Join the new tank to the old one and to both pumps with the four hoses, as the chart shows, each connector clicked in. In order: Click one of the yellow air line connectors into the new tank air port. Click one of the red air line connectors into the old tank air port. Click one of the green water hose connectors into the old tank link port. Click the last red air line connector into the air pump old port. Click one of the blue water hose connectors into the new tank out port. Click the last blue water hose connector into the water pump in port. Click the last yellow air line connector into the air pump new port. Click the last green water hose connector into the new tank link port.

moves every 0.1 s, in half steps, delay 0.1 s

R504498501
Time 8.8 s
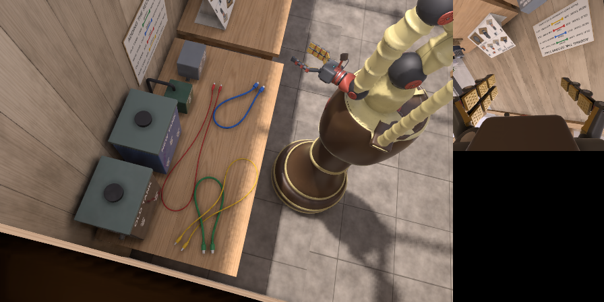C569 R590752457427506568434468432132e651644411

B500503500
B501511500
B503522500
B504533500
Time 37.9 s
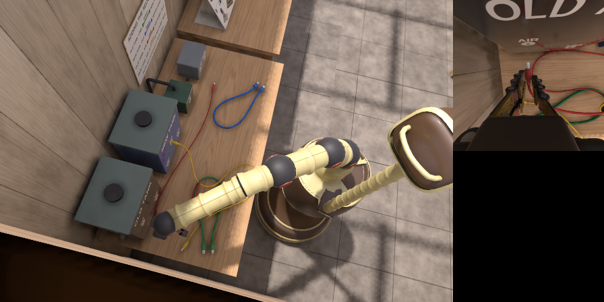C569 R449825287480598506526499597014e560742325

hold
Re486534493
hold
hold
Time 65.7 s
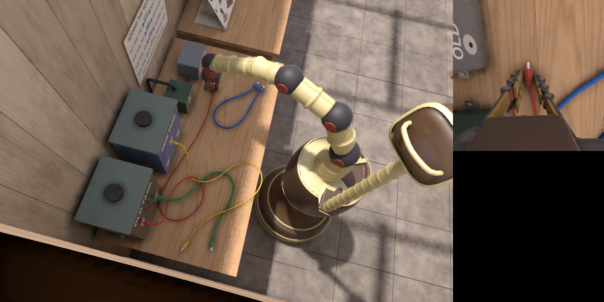C569 R501855479504598517597501474027e574739413

hold
hold
hold
hold
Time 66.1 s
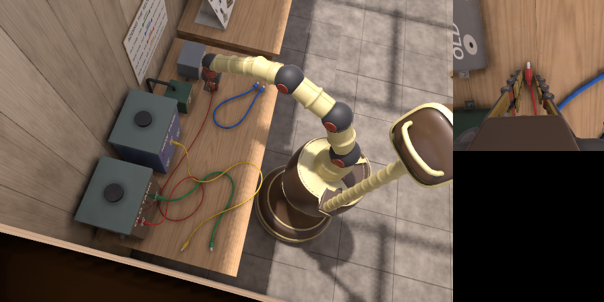C569 R500855479504599517597501474026e574739413

hold
hold
hold
hold
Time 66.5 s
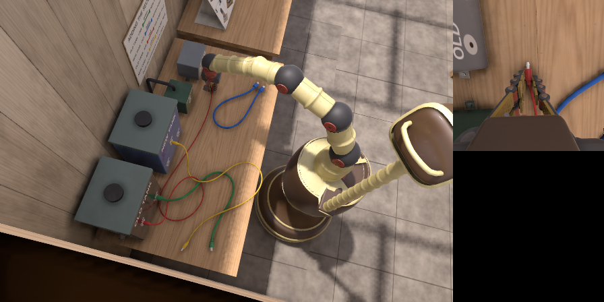C569 R500856479504598517597501474014e574739413

hold
hold
hold
R505476498499496497500
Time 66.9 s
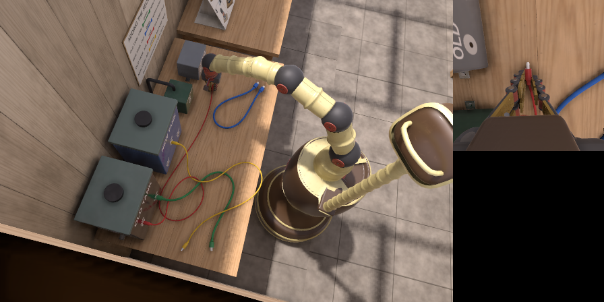C569 R500856479504598517597501474014e574739413

R505452498499492497500
R505420504500480500500
R509412505500468500500
R513436513501456498500
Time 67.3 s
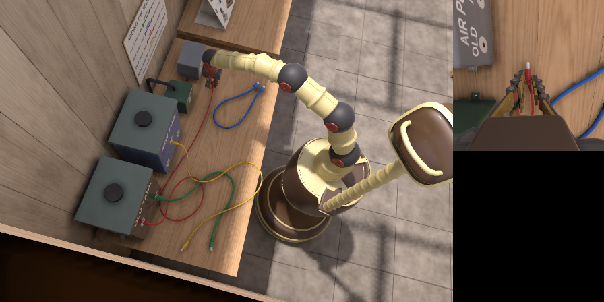C569 R501845479503598517599500484014e577735411

R515470518501448498500
R517494523503444499500
R517496525502442501500
R517494523502442501500
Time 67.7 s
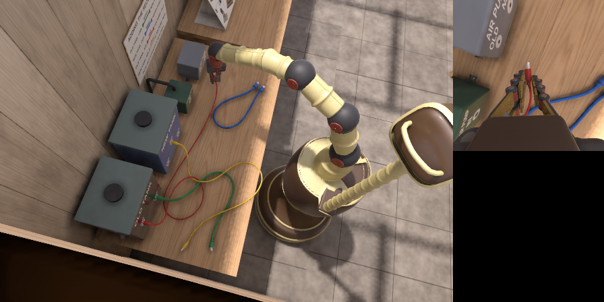C569 R504840483497598518598499522014e582729411

R518494521501442503500
R516494520501442503500
R518492521501442503500
R518494521502442501500
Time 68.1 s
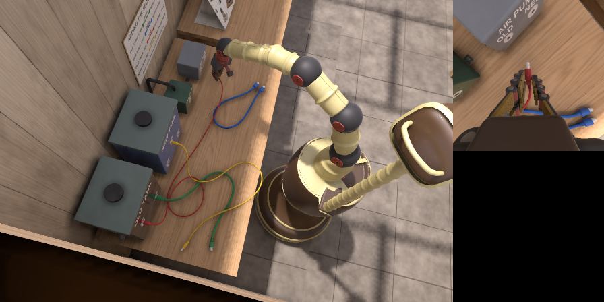C569 R507839488488598516580500560014e586727413

R518496521501444503500
R514496520501444503500
R508500520502446501500
R487512519499454497500
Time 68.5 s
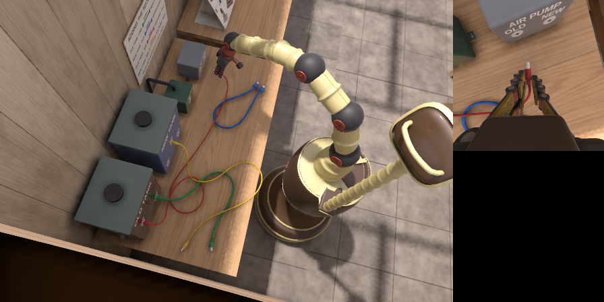C569 R510839492482598511550500587014e590727416

R467526516498464493500
R460528512498474493500
R468520506499484496500
R482506502501492498500
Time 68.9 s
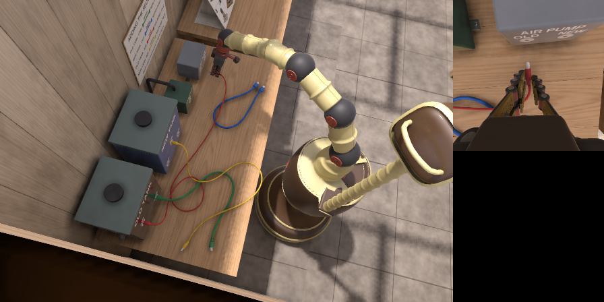C569 R504844496484599505528500596014e585735423

R494500500501496498500
hold
R499498497
hold
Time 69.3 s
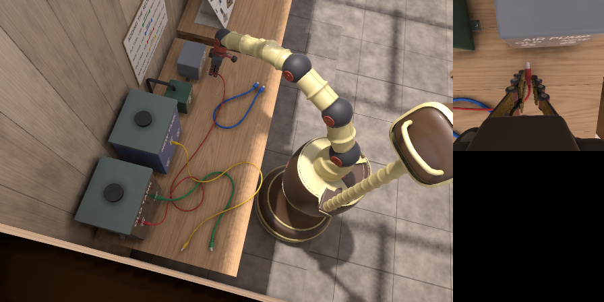C569 R502845496485599505525499597014e582738424

hold
hold
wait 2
R485494506500498500500
R468494514497496501500
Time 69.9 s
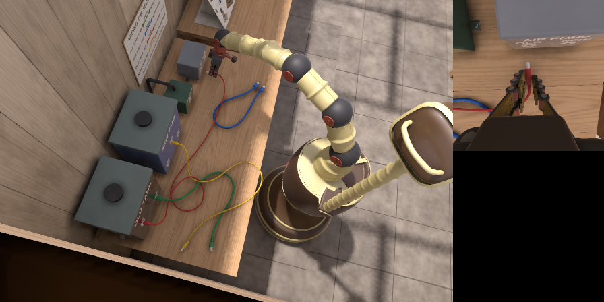C569 R502845496485599505525499597014e582738424

R461494514
R466496512
R472494507
R475492504501500503500
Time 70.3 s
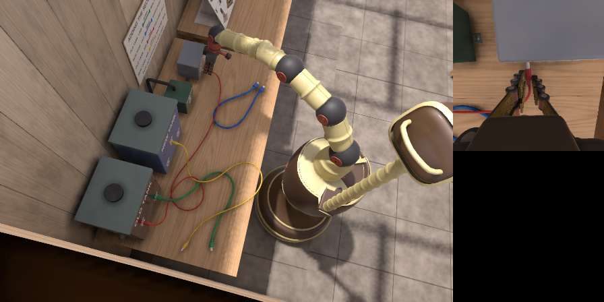C569 R494845500485599503524501597014e578744427

R475494504503500503500
R471494505502500505500
R478494503
hold
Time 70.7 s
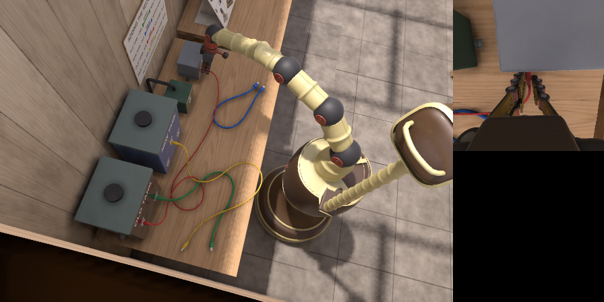C569 R491844500485599503524501597014e575748429

hold
hold
R498494499503500503500
R505496498502500501500
R506496496
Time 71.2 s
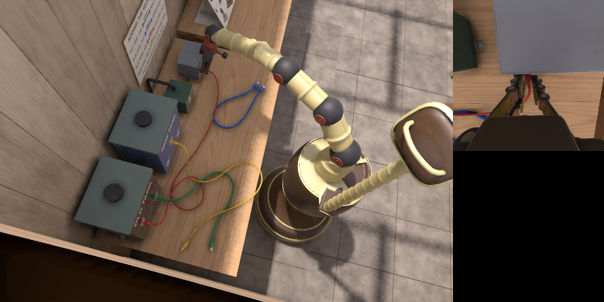C569 R491845500485599503523501597014e574748429

R506496496
hold
hold
hold
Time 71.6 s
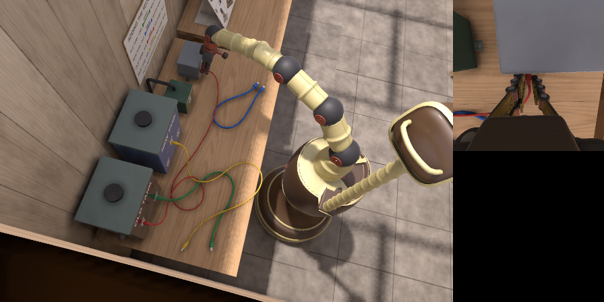C569 R491845500485599504524500597014e575747428

R506496496500500500512
hold
hold
hold
hold
